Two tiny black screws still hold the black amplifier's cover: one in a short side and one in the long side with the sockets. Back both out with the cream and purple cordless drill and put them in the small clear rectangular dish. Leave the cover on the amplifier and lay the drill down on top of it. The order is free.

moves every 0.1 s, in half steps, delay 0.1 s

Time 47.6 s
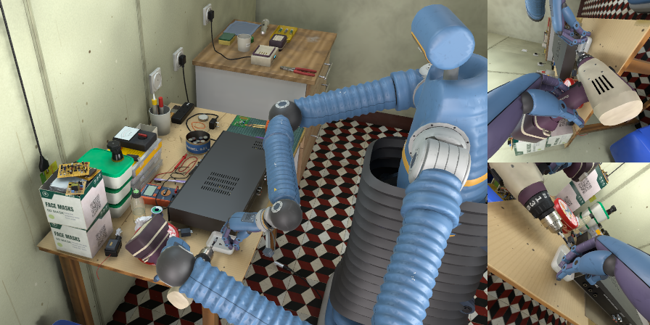C536 R501763506482596521409476533001t515534644i523549642m506549643r491536557e544712611 L453744463453585525470511405035t511484646i523429642m506437642r491431637e578732390

R502464496 L491464463
R503446499 L497474479
R503432499e493468486
R503418499e491458485
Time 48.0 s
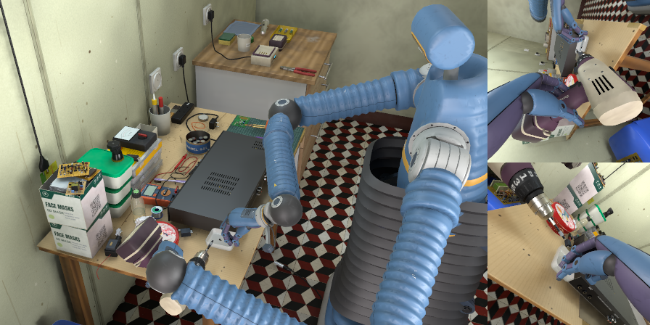C536 R500757505482596521409476533001t515534644i523549642m506550643r491536557e543709611 L451739455453585525469511405035t511484646i523429642m506437642r491431637e577729389

R504410502e492452490
R509418524502492501500e488430521 Lt500471498i499519493m499510495r499505499
R516434551500484500500e488428559
R521456578500476500500e496452595
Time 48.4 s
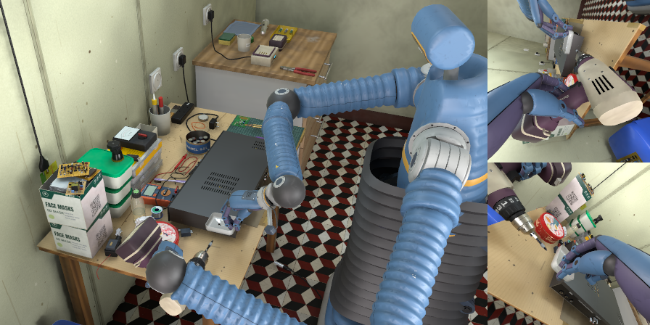C536 R501741506481596521408475531000t515534644i523549642m506550643r491536557e541698613 L451739455453585525470511405036t511484646i523429642m506437642r491431637e577729389

R527474590501472498500e504478610
R529480595501470498500e512486618
R529484595500470500500e518490623
R525488593500470500500e525492622
